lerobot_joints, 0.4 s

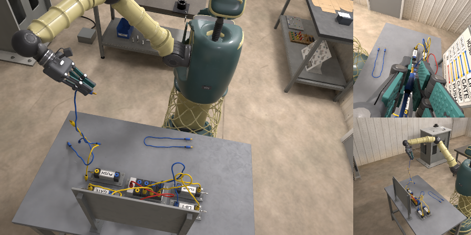R joints 169 38 -8 72 15 -97 83, 662 -535 592, 10 76 -64, 99 -12 0, 13. Torso joints 640. Base. Camera 1301 -244 1299, -61 5 -79, -6 99 11
{"j1.pos": 168.6, "j2.pos": 37.7, "j3.pos": -7.6, "j4.pos": 71.6, "j5.pos": 14.6, "j6.pos": -96.8, "j7.pos": 82.5, "grip.pos": 12, "t1.pos": 640.4, "forward.pos": 0.0, "left.pos": 0.0, "turn_left.pos": 0.0}

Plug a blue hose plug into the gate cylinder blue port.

{"j1.pos": 169.7, "j2.pos": 28.3, "j3.pos": -18.9, "j4.pos": 77.0, "j5.pos": 25.2, "j6.pos": -97.5, "j7.pos": 74.3, "grip.pos": 6, "t1.pos": 640.7, "forward.pos": 0.0, "left.pos": 0.0, "turn_left.pos": 0.0}
